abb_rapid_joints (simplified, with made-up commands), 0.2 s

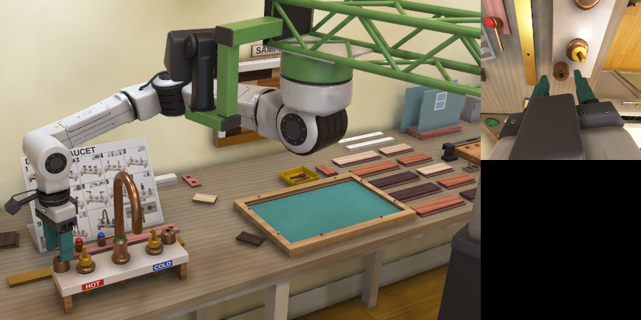R joints 1 88 -104 80 -89 76 -8, 736 348 917, 0 0 -100, -100 6 0, 51. Torso joints 441. Base. Camera -320 948 1670, 60 -68 -41, -74 -67 3
MoveAbsJ [1.1,88.2,-104.2,79.7,-88.9,75.6,-8.0], v10, fine, tool0;
g_MoveTo 50.8;
Set_torso [441.4];
Set_base [0.0,0.0,0.0];

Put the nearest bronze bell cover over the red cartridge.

MoveAbsJ [0.6,86.6,-105.3,78.7,-90.1,74.3,-8.1], v100, fine, tool0;
g_MoveTo 47.8;
